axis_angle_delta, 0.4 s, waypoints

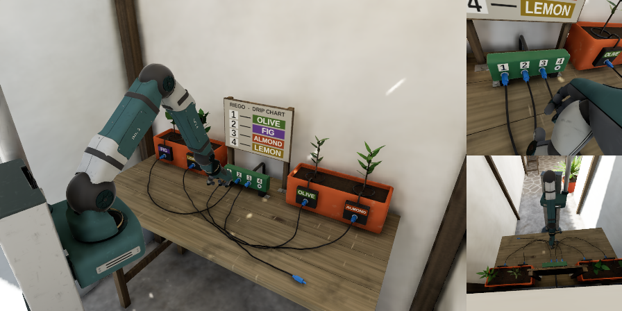R 583 169 112, -3 48 -88, 87 -42 -26, 15, tips 17 26 106, 17 68 107, 6 43 74. Base. Camera -103 -739 847, 58 67 -46, 75 -66 -1

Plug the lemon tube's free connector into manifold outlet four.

position: -1.5 -14.1 -0.3; rotation: -0.71 -0.40 0.58 26.7; gripper: 1.6; thumb: 0.0 0.0 0.0; index: 0.0 0.0 0.0; middle: 0.0 0.0 0.0
base: 0.0 0.0 0.0
